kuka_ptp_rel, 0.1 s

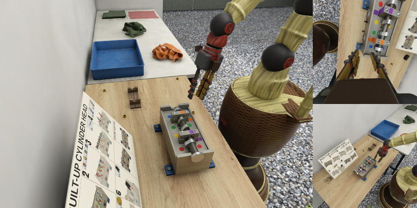R joints -11 -18 29 122 2 34 -96, 432 85 179, 22 7 -97, 94 25 23, 39. Torso joints 161. Base. Camera 722 709 659, -15 -76 -63, -98 18 1

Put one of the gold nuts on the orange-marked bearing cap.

PTP_REL {A1 2.49, A2 1.11, A3 0.31, A4 -0.06, A5 -0.13, A6 1.74, A7 -3.98}
GRIP(34.2)
